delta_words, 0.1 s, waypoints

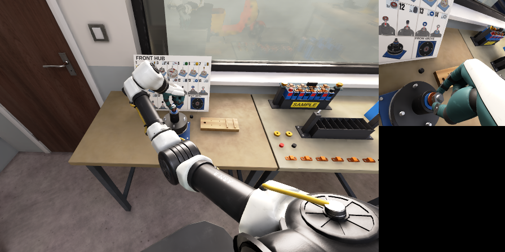R -68 479 577, -1 100 0, 77 1 63, 7, tips 14 31 124, 16 60 126, 7 45 65, -10 42 57, -22 42 52. Base. Head -27 46. Camera 653, 0 73 69, 100 0 0

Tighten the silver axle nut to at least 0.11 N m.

R left 1 cw 24 close 7t502508498i501492497m500500500r500500500l500500500 B500500500 E499500
